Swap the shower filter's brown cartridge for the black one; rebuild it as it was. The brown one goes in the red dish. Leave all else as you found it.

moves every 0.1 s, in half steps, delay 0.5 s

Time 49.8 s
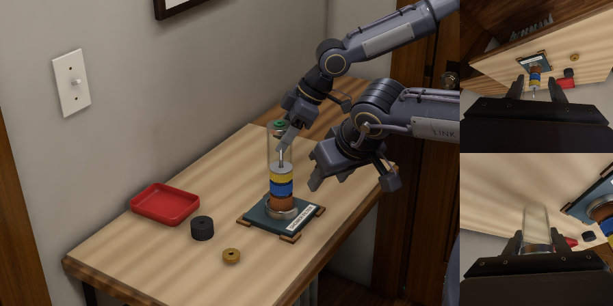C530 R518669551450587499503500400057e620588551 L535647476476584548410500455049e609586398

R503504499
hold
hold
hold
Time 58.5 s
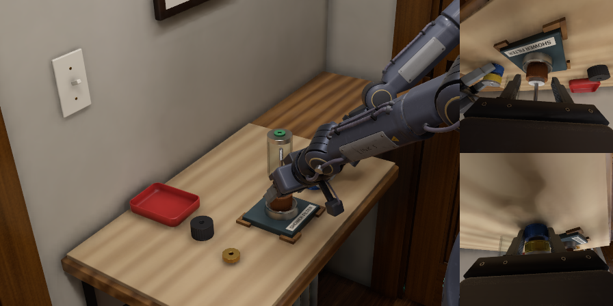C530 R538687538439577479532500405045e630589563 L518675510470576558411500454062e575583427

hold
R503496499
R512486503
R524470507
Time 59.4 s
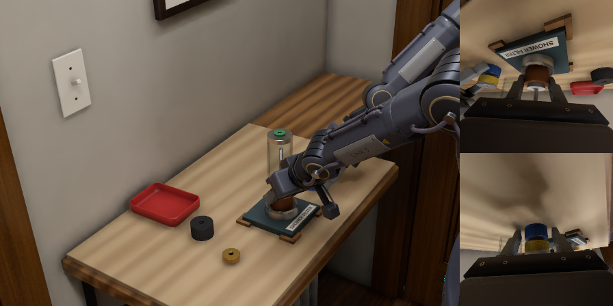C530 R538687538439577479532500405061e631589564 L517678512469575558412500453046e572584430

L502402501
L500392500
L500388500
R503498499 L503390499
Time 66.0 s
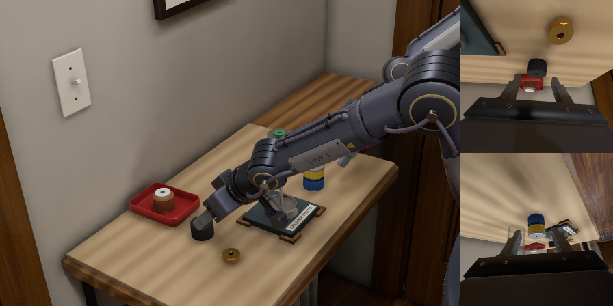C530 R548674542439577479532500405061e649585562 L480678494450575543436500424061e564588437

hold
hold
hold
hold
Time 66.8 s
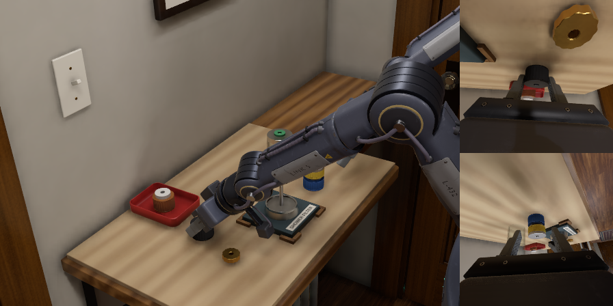C530 R548674542439577479532500405061e649585562 L475685498450576542436500424046e557593441

L502496501
L503476499
L506452501499502502500
L522426506499506502500
L539408513500510500500
L548398514500512500500e563464483
L549400515500512500500
L554400518500514500500
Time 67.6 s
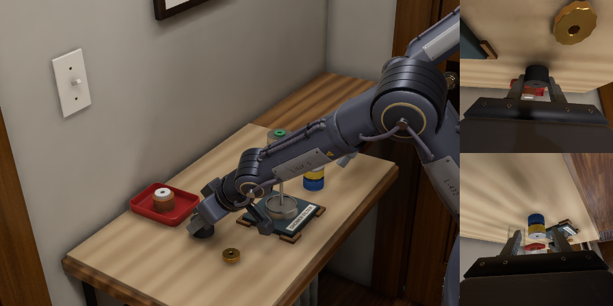C530 R548674542439577479532500405061e649585562 L475683499450576542436500424045e558592441

L557406517500516500500
L569414521500518500500
L583428525500522500500
L594452529500524500500
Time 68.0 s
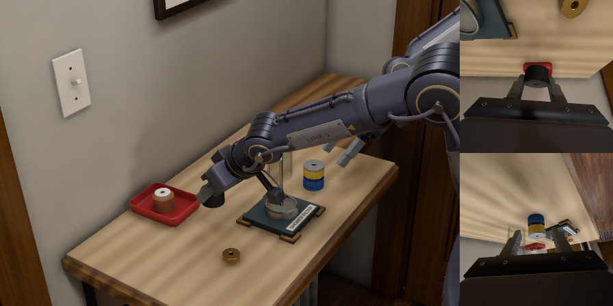C530 R548674542439577479532500405061e649585562 L482664501453575546430500428045e569585438

L600468530501526498500
L586488527501524498500
L563498518500518500500
L536500509500510500500
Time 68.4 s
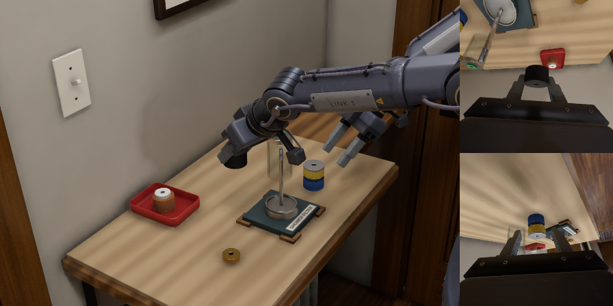C530 R548674542439577479532500405061e648585562 L498644506460576552421500439045e582580429

hold
hold
hold
hold
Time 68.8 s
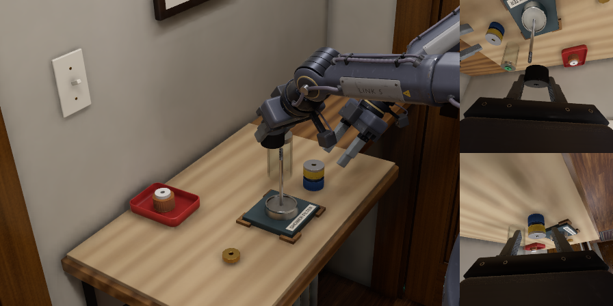C530 R548674542439577479532500405061e648585562 L514640511468575557413500451045e586580424

L501510498
L501520498
L501524498
L500524500
L502538501
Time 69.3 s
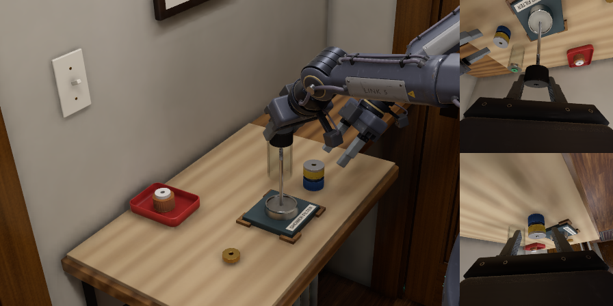C530 R548674542439577479532500405061e648585562 L516640512470575558411500454045e587580422

L503554499
L501570498
L501580498
L503584499
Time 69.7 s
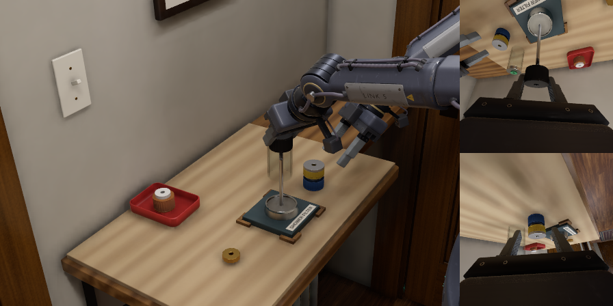C530 R548674542439577479532500405061e648585562 L516644512470575558411500454045e587580423

L503584499
L503572499
L501560498
L503538499
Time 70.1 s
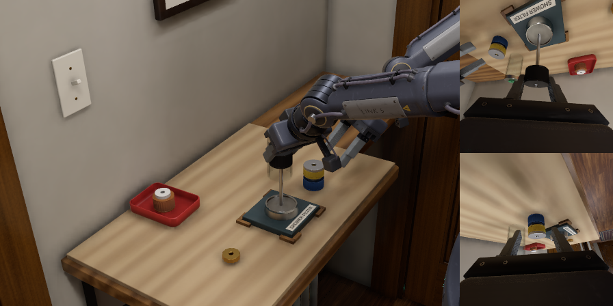C530 R548674542439577479532500405061e648585562 L516655512470575558411500454046e584580425

L503522499500500500516
L503508499
L501502498
hold
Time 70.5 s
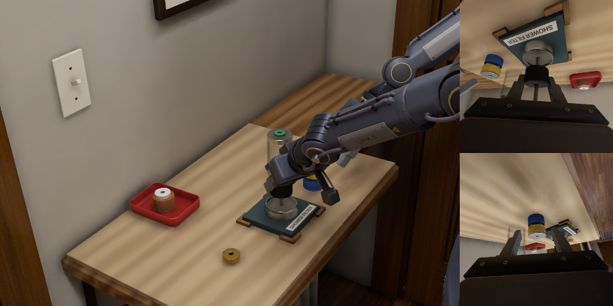C530 R548674542439577479532500405061e648585562 L516672512470575558412500453045e577582430

hold
hold
hold
hold
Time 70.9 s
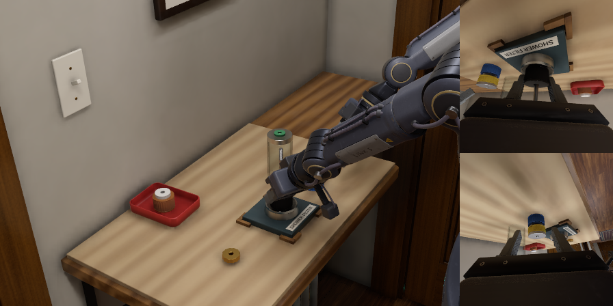C530 R548674542439577479532500405061e648585562 L516678512470575558411500453051e573583431

L503496499
L507484488
L515466474
L522444455
L519432444
L486440441
L446460446500502500487
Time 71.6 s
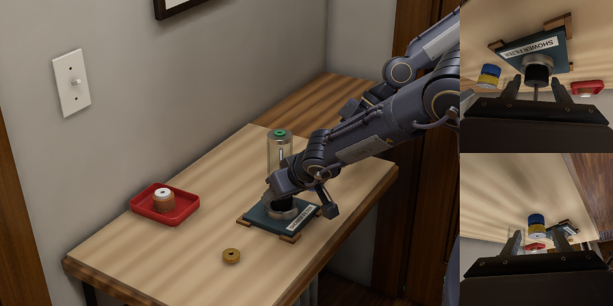C530 R548674542439577479532500405061e648585562 L517677511470576558411500454061e574583431

L415476451500504500500
L407486458500504500500
L405490461500504500500
L401490464500504500500e446516533
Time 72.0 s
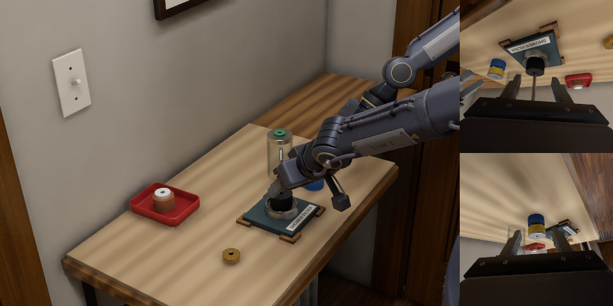C530 R549674542439577479532500405061e648585562 L520666502469575558411500454061e583581422

L400492477500504500500
L400496493499504502500
L401504515499504502500
L407510537502504501500
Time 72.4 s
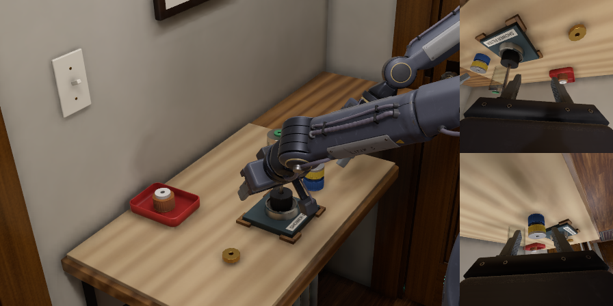C530 R548674542439577479532500405061e648585562 L502662493471575559410500456053e581582421

L418516559502504501500
L431520571501504503500
L443522583499504502500
L451522585500504500500
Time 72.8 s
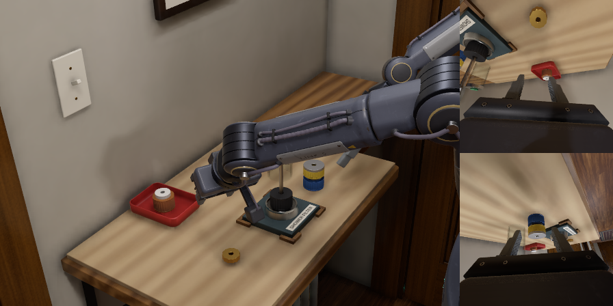C530 R548674542439577479532500405061e649585562 L481661489473576560409500459048e568587428

L464518570
L474512552501502503500
L488504528
L497500510
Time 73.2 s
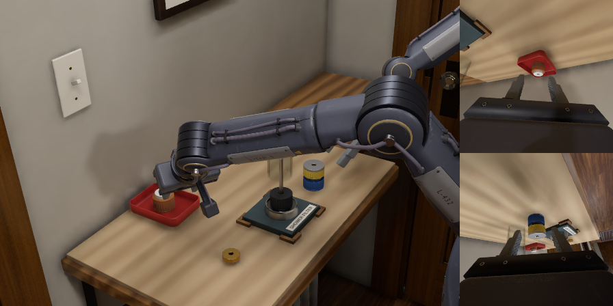C530 R548674542439577479532500405061e649585562 L465665501476576561407500462048e552597439

hold
hold
L496516514
L490532529
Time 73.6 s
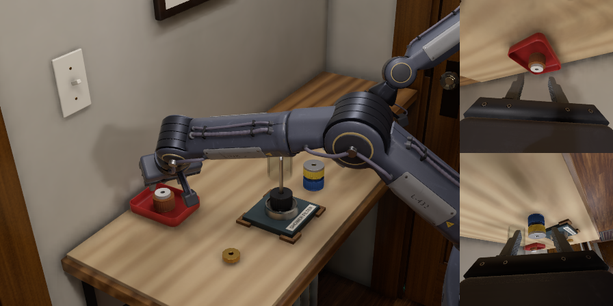C530 R548674542439577479532500405061e649585562 L457669515477576561406500465048e542608450

L488542537
L487538534
L491528527
L495516516500500500478
L499506506
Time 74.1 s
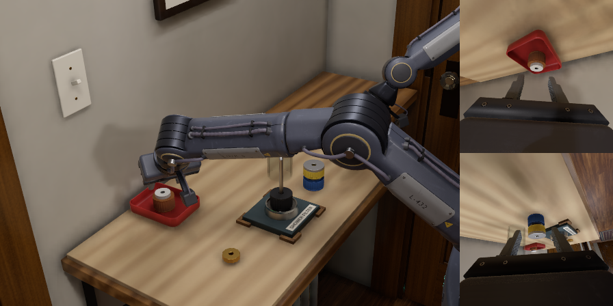C530 R548674542439577479532500405061e649585562 L456669516476576561407500464048e542609451

hold
hold
L503498499
hold
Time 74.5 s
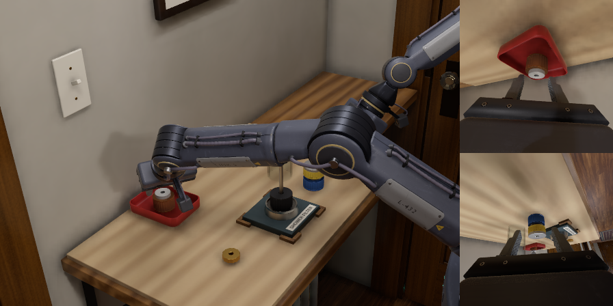C530 R548674542439577479532500405061e649585562 L454678523477576561407500464048e538616456

hold
hold
hold
hold
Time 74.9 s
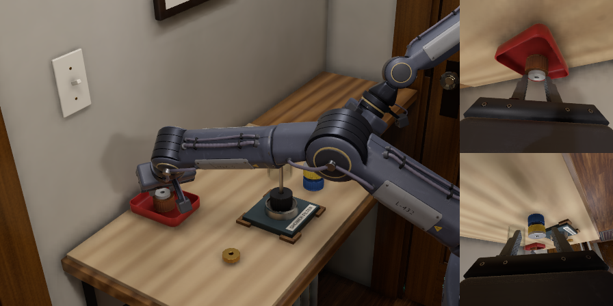C530 R548674542439577479532500405061e649585562 L453679524477576561407500465033e537618457

L501494498
L503476499
L508452498502498501500
L531432495502496501500
L555424488500494500500
L576420484498494499500e569412480
L584426482498492499500e576416477
L586432483500492500500e580424470
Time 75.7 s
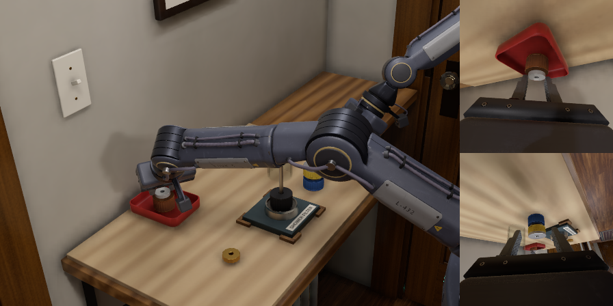C530 R548674542439577479532500405061e649585562 L453677524477576561407500464033e538617457

L590436480500492500500
L593442480500492500500
L599450481499490497500
L602462480499490497500
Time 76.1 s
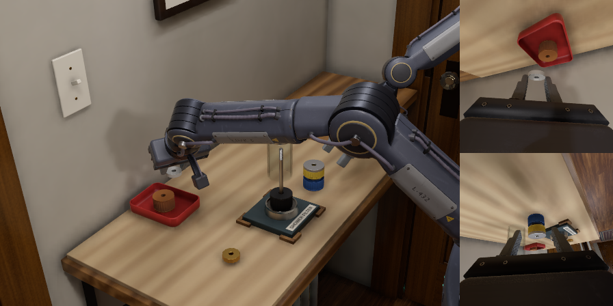C530 R548674542439577479532500405061e649585562 L463663522474575560408500461033e548603453

L606470480500490500500
L607480479500490500500
L604488479500490500500
L584494482498492499500
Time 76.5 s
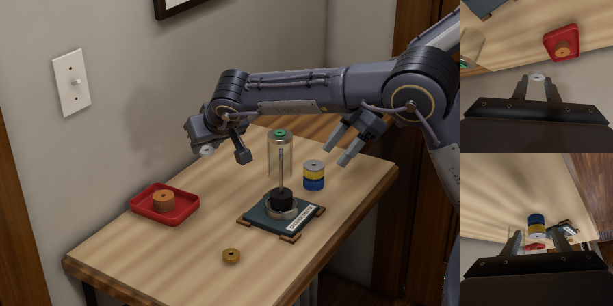C530 R548674542439577479532500405061e649585562 L481649518470575559411500455033e565588445

L564496486498494499500
L533498491
L514498496
L503498499500500500500
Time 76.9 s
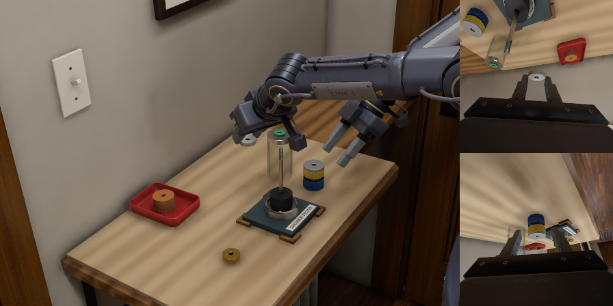C530 R548674542439577479532500405061e648585562 L503643514466575557414500448033e582580433

hold
R501502498 L502500501
R491512495 L500510500
R479526492 L500518500
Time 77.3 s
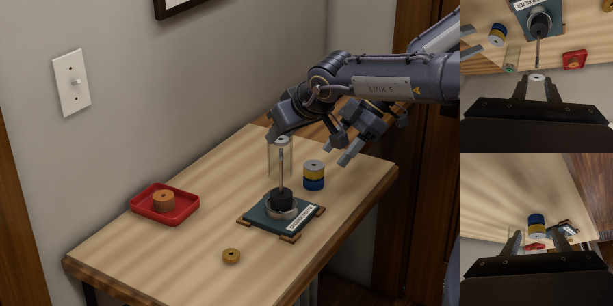C530 R548674542439577479532500405061e648585562 L516642511464576555417500445033e590579424

R465540489 L500522500
R460548486 L503526499
R469542486 L503542499
R477530491 L501560498
R487518495 L503574499
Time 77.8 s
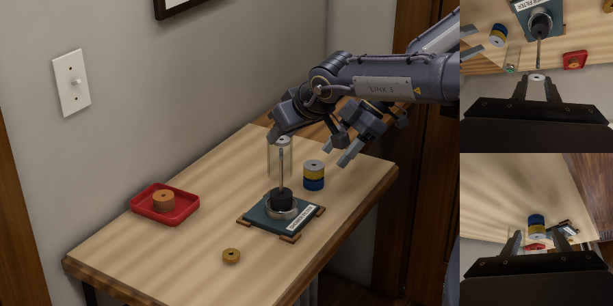C530 R548675541439577479532500405061e647585562 L516643512464576555417500445033e589579424

R491510495502502501480 L503580499
R495506497 L503574499
R498502499500500500500 L501564498
L501542498
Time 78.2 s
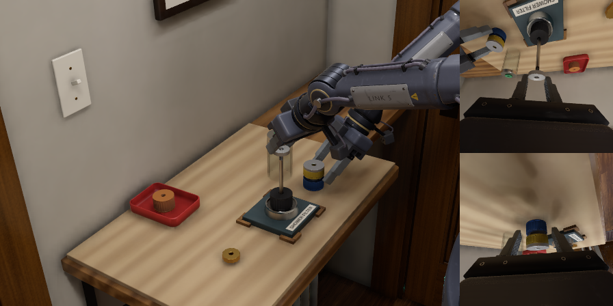C530 R540684539439577479533500405061e634588564 L516650512464576555417500445033e588579426

L503522499500500500515
L504508498
L503502499
hold
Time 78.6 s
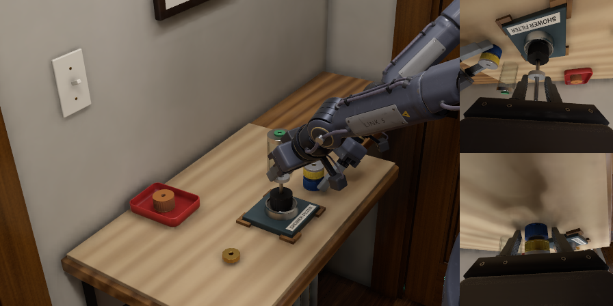C530 R538687538439577480532500405061e630589563 L516666512464575555417500445033e583580432

R501498498
hold
R501494498
R503478499
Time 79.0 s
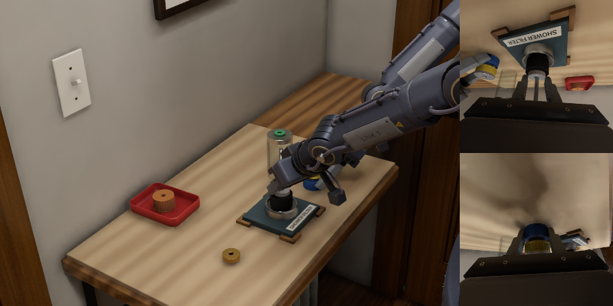C530 R537687538439577479532500405045e630589564 L516672512464576555417500445035e580581434

R503456499 L502496497
R502438497 L510482487
R499430495 L518466473
R496426491 L524446454498498499500
R492428486 L522438441498494496500
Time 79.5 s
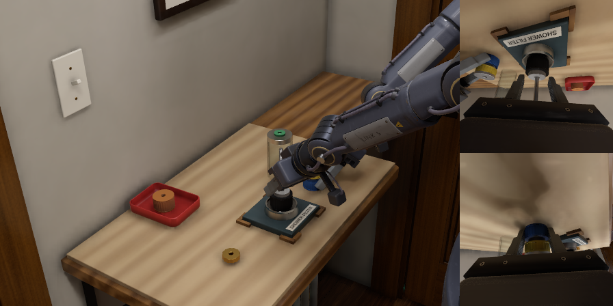C530 R537687538439577479532500405045e630589563 L516672512464576555417500445048e580581434

R489428480500502500500 L497460434493486489500
R484428475 L466492432488478481500
R478430471500504500500 L449512436484476479500
R473428463 L445516438482474478500e482498543
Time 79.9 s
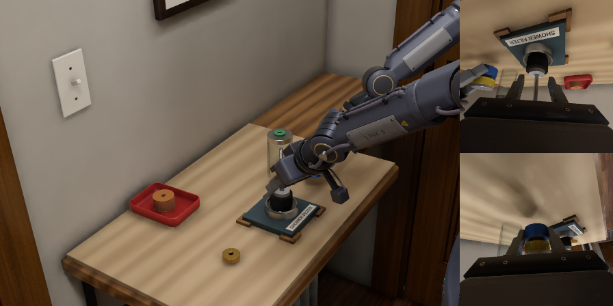C530 R537674538439577480532500405045e638585560 L518668508464576555417500445048e586579427

R468430451499504502500 L452518447484474479500e478498554
R462434439499504502500 L456518456484474479500
R451448428500506500500 L459522463485474478500
R447464423500506500500e445500452 L461524468485476478500
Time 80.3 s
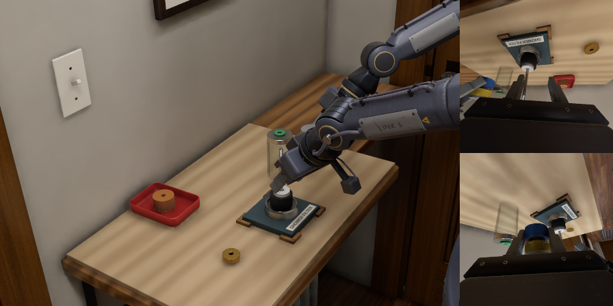C530 R534660533439577480531500405045e641583556 L515662495465582546424504435048e588580422

R454480432500506500500e451502453 L467524474484476479500
R467490449501504503500 L469524478484476479500
R484496475 L472524484486474480500
R496498491 L473524487484474479500
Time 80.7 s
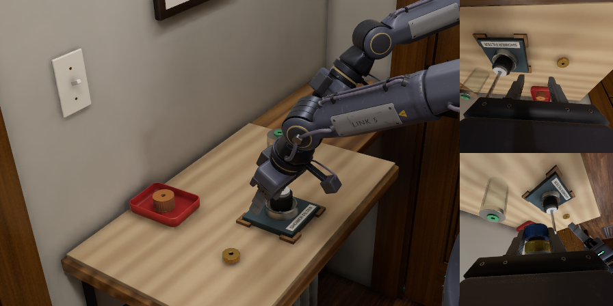C530 R528647524438577482528500404045e638582552 L506665485471590532436506423048e585579430

L477524491484476479500
L479524492486476480500
L482520494488480484500
L489514496490486490500
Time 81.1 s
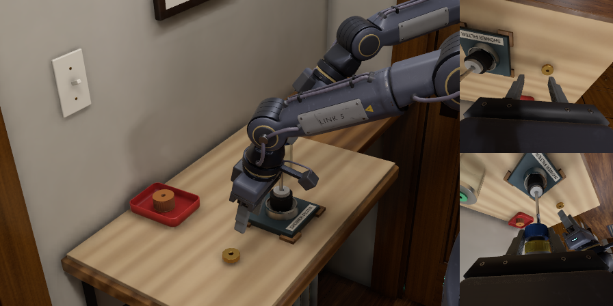C530 R517642510438577485524500403045e627582542 L498671479483597516454506412048e574584446

L494506499496492495500
hold
hold
hold
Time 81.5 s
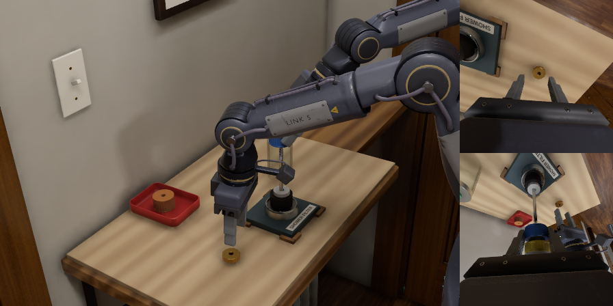C530 R517642510437576485524500403045e627582542 L493676477495600504469503405048e567589455

hold
hold
R502510501
R502520501
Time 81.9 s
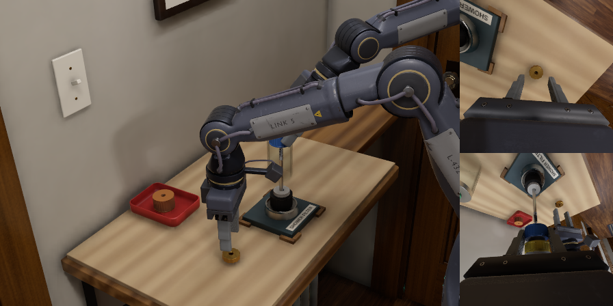C530 R517642510437576485524500403045e627582542 L491678477500600500476500403048e563592459

R502526501
R503526499
R503530499
R503532499500502500500
R504530500
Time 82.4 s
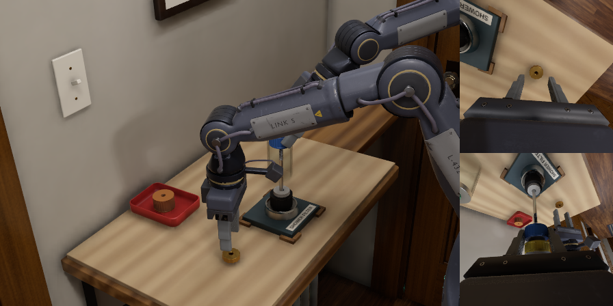C530 R517644510438577485524500403045e627582542 L491678477500600500476500403048e563592459

R503526499500500500500
R502528501
R502530501
R503530499
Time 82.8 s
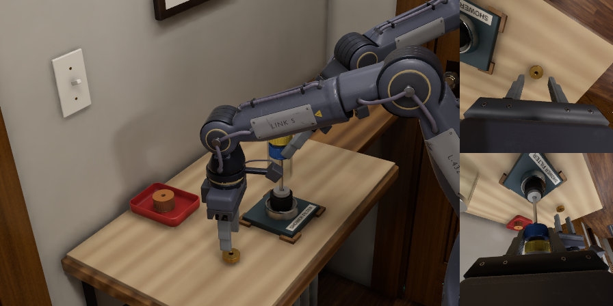C530 R517651510438577485524500403045e625583542 L491678477500600500476500403048e563592459

R503532499
R503542499
R504552500
R503544499
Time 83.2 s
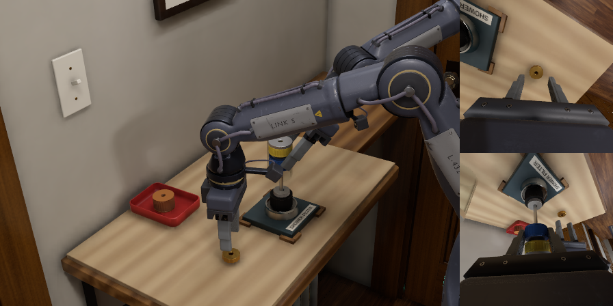C530 R517657510438577485524500403045e624583541 L491678477500600500476500403048e563592459

R502526501500500500516
R502510501
R502504501
hold
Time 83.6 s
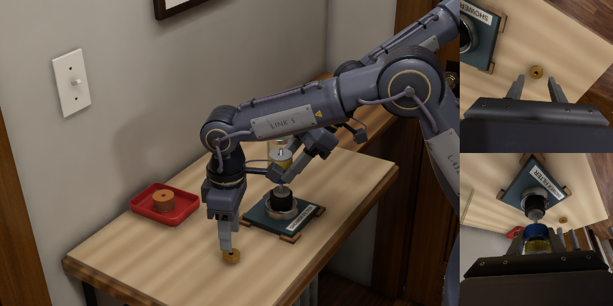C530 R517667510438577485524500403045e620585540 L491678477500600500476500403048e563592459

hold
hold
hold
hold
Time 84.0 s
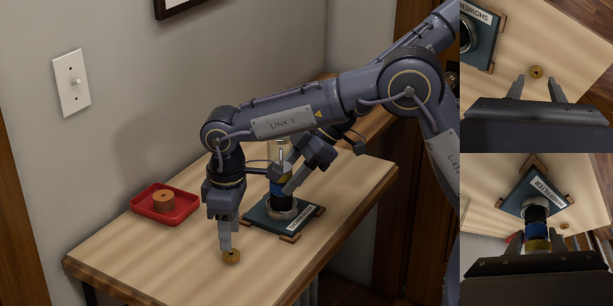C530 R517670510438577485524500403058e618585539 L491678477500600500476500403048e563592459

R504496500
R517482503
R531466506500500500511
R547446518
R554436534501502498500
R549450563500506496500
R536470586500508493500
R527486601501510491500
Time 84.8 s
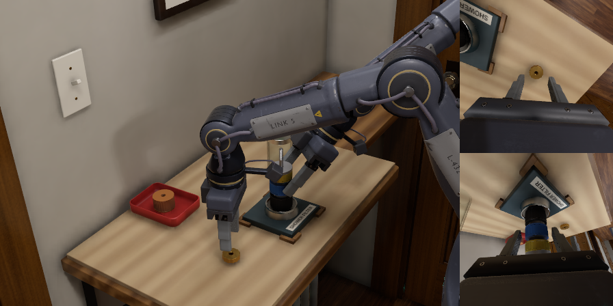C530 R518669510438577485524500403061e620585540 L491678477500600500476500403048e563592459

R521490604501512491500
R510496607503516488500
R497500602503520483500
R486506575502518485500
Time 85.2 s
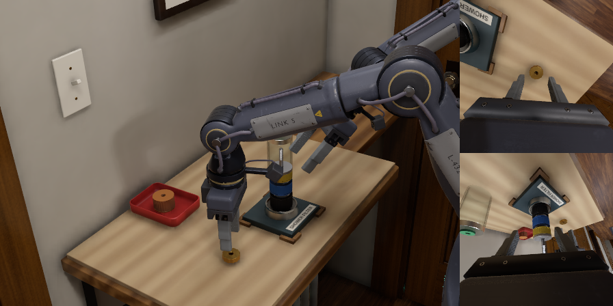C530 R528658517438577486522500402072e633581546 L491678477500600500476500403048e563592459

R482506554503516488500
R489504526
R498500508
hold
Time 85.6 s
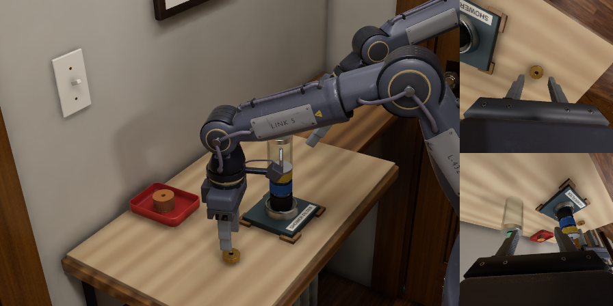C530 R531656542444583493512499401072e637582552 L491678477500600500476500403048e563592459

hold
R491516499
R480536498
R469556498
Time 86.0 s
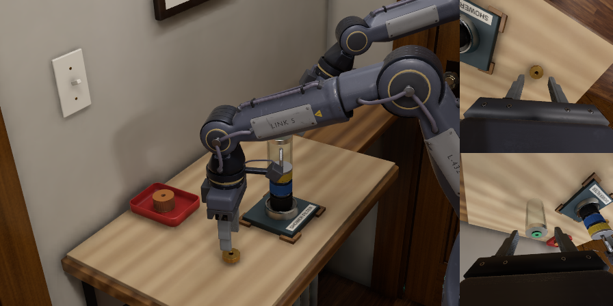C530 R528658551450587498503500400072e633583552 L491678477500600500476500403048e563592459

R466564499
R470556499
R477542500
R487526499
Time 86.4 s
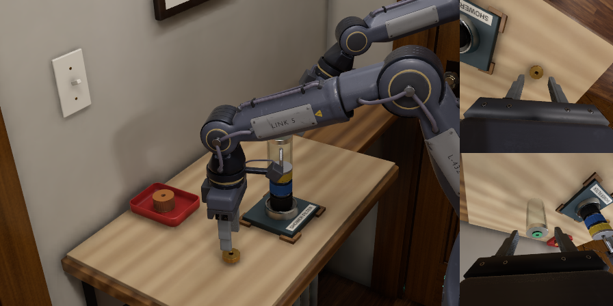C530 R528658551450587499503500400072e632584553 L491678477500600500476500403048e563592459

R491516499500500500481
R497506498
hold
hold
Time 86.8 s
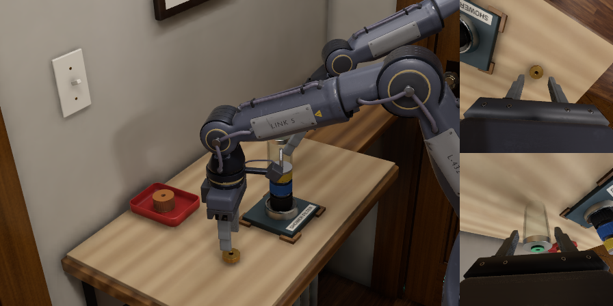C530 R521671551450587499503500400072e622587553 L491678477500600500476500403048e563592459

hold
hold
hold
hold
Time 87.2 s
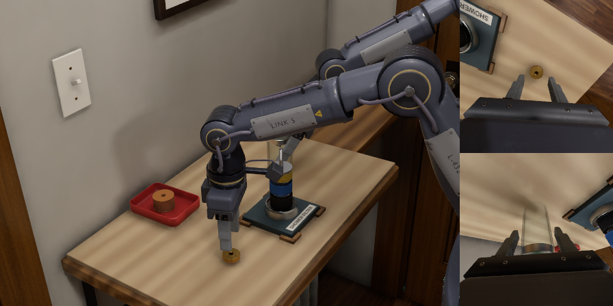C530 R518675551450587499503500400059e618589553 L491678477500600500476500403048e563592459

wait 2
R503496499
R503476499
R503454499
R502434497
R501426491
R501424487500498500500
R500424479
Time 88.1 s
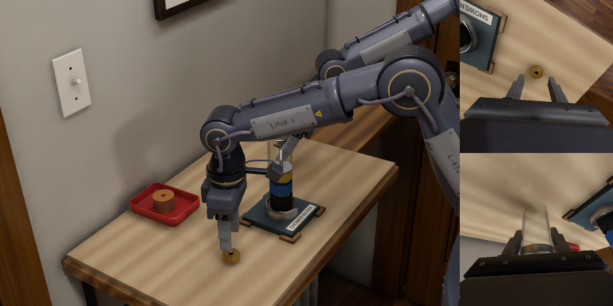C530 R519674551450587499503500400057e619589553 L491678477500600500476500403048e563592459

R501424470500496500500
R500422461500494500500
R499426451500492500500
R497424441499492502500
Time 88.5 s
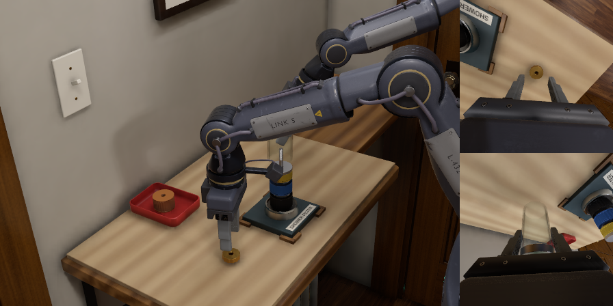C530 R518662550450587499503500400057e622587552 L491678477500600500476500403048e563592459

R497430425499488502500
R498438411502486501500
R496452396502484501500
R497470394500484500500
